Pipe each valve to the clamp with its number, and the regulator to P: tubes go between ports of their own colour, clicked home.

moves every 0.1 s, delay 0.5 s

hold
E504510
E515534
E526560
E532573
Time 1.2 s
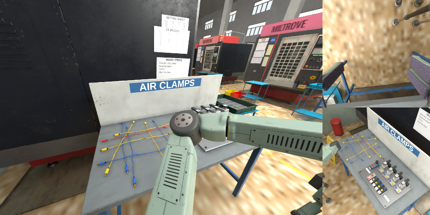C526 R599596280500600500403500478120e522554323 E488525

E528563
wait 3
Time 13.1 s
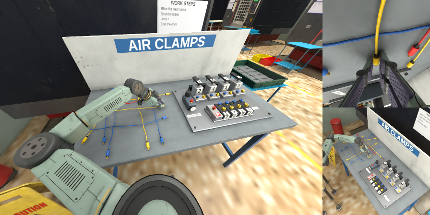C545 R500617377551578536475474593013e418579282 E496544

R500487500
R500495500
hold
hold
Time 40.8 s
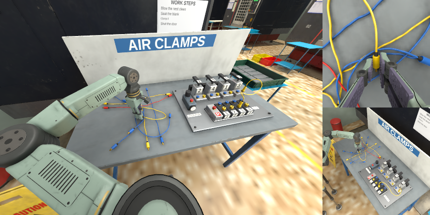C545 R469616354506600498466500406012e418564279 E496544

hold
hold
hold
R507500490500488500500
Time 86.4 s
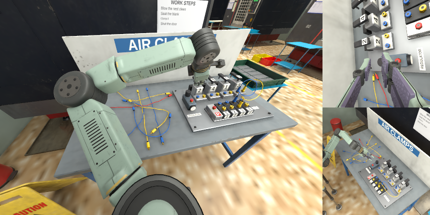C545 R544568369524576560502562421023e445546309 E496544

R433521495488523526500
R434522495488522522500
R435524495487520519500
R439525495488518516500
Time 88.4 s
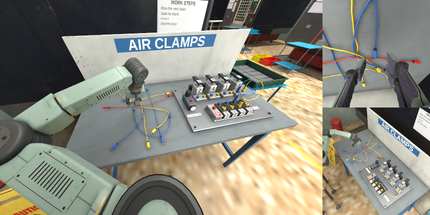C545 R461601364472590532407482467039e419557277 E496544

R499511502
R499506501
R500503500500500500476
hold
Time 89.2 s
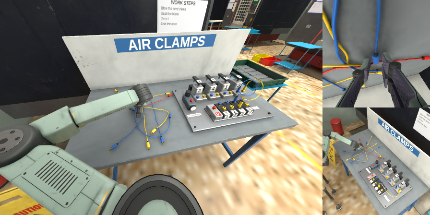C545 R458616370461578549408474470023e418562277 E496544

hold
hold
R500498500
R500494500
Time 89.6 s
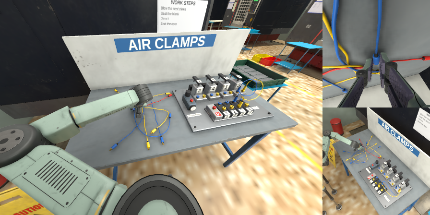C545 R458617370461578549408474470013e418562277 E496544

R500488500e500497499
R500482500e501495499
R500482500
R500489500
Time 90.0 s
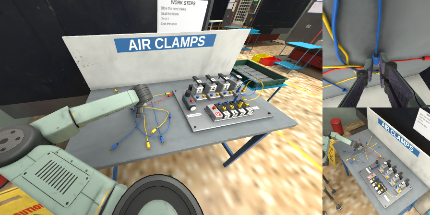C545 R458617370461578549408474470012e418562277 E496544

hold
hold
hold
R501489498499493496500
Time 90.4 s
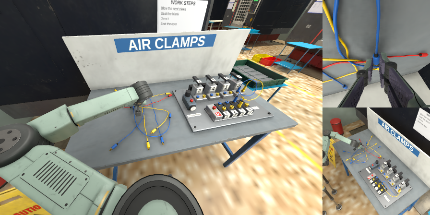C545 R458612370461578549408474470012e418561276 E496544

R503476496497484490500
R505465493495476486500
R507458490494472483500
R509454487494469482500
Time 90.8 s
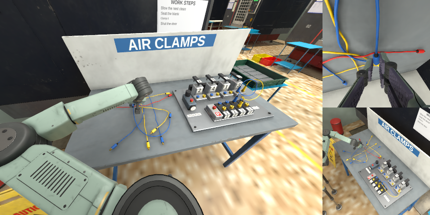C545 R458609370461578549408474470012e418559276 E496544

R511456485494469482500e514470507
R513458483494469482500e513469502
R515459482494469481500e511477501
R517463480494470481500
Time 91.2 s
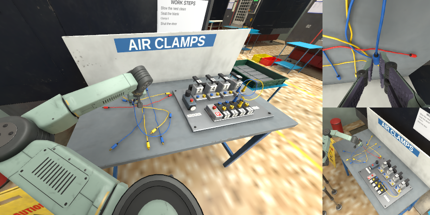C545 R459600368462584538414483452012e420556279 E496544

R519465478494470482500
R524466475494470481500
R529467473493470479500
R534470471493472478500
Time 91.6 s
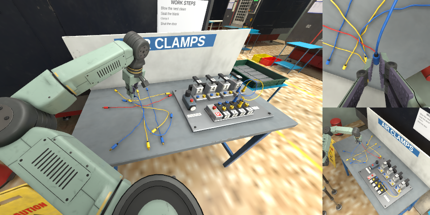C545 R464581362475595516441498419012e426545283 E496544

R539472469493472477500e492502485
R544476468494473477500
R549480468494473475500
R555485470497477473500
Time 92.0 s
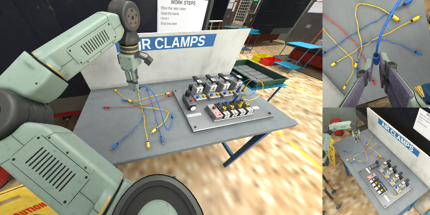C545 R472565353499600502482502402012e428539281 E496544

R559490474501482471500
R565498480506486470500
R567505487510489471500e484530484
R566510496511492474500e490522493
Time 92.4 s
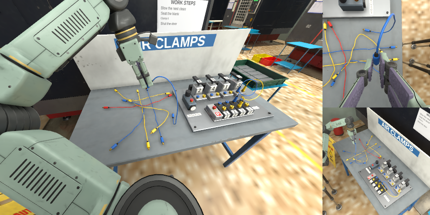C545 R489553340531595499522492403012e425538275 E496544

R567513503511492478500
R563515512510493488500
R561517520508493498500e526455525
R560519528507492503500e539450539
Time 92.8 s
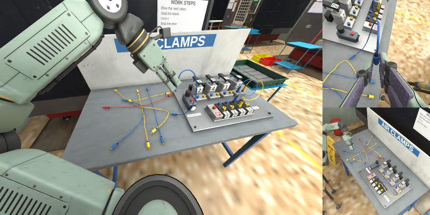C545 R514549329564576514543480412012e419546265 E496544

R555520532506492505500e546456544
R552519537507492506500e551465549
R549519541507492507500e552482557
R546521545506492507500e550505565
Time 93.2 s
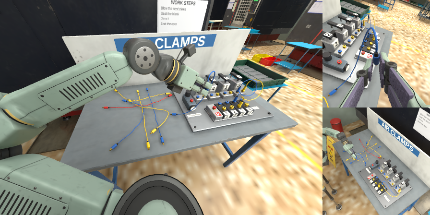C545 R541554331579552531548479415012e419546265 E496544

R540524546506492506500e545526565
R529528537505494504500e533538554
R518531523504497502500e520542540
R509529512502499501500e509541529
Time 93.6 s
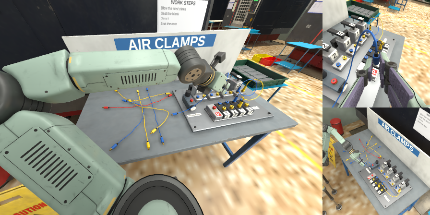C545 R565562344571555544558489419012e437528285 E496544

R504523505e504535519
R502513502e501521510
Re501508503
hold
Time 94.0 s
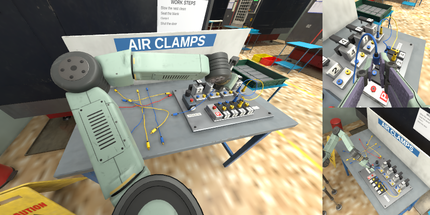C545 R582571362561557554567499426012e455535310 E496544

R500500499
hold
R500502500
R499509499501500500500
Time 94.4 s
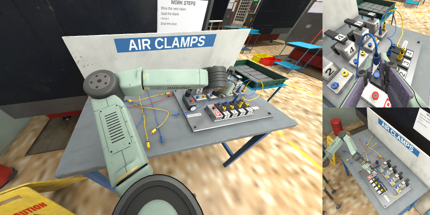C545 R584581366560557556568501426012e458549319 E496544

R499517497501500499500
R498520497
R497521498
R498520499
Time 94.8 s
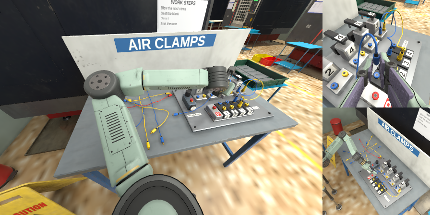C545 R584581366560557556568501426012e458549319 E496544

R500520500
R501517501
R502514502
R503509502
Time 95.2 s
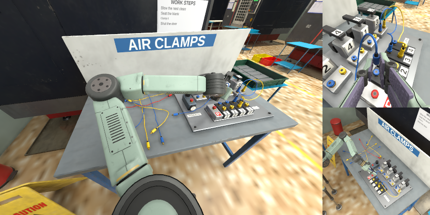C545 R584587365561556556568501426012e457553320 E496544

R502507502
R501508501e500501501
R500511500
R500515500498500502500
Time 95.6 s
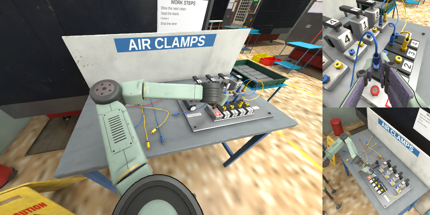C545 R583595365561556556568501426012e456559321 E496544

R500517500497500503500
R500517500
R500512500
R499505500498500501500
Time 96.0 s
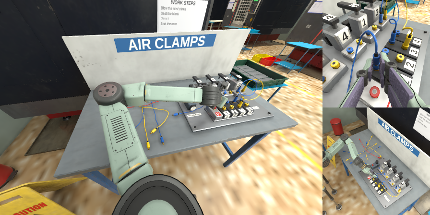C545 R584598366561555557568501426012e457561323 E496544

R499499500499500500500
R500497500
hold
hold
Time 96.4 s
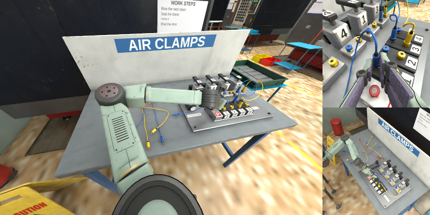C545 R585601366561555557568502426012e458563323 E496544

hold
R500500500500500500500
hold
hold
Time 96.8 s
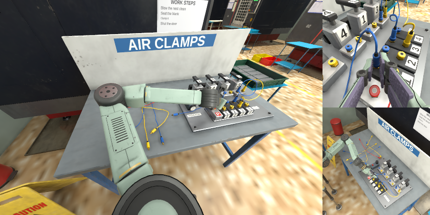C545 R584601365561556556567501426012e457562323 E496544

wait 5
R500500500500500500510
hold
hold
hold
R498498498
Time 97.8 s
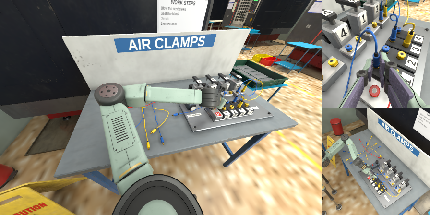C545 R584601366560557556568501426012e457562323 E496544

R491488491
R482476484
R474468476501500499500
R470465473
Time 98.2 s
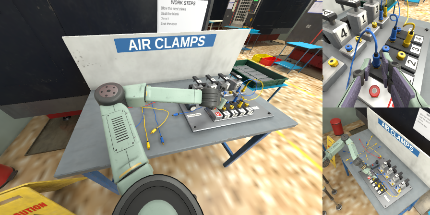C545 R584601366560556556568501426022e457562323 E496544

R474467478e475478473
R479471487
R477476493
R473482495499499502500
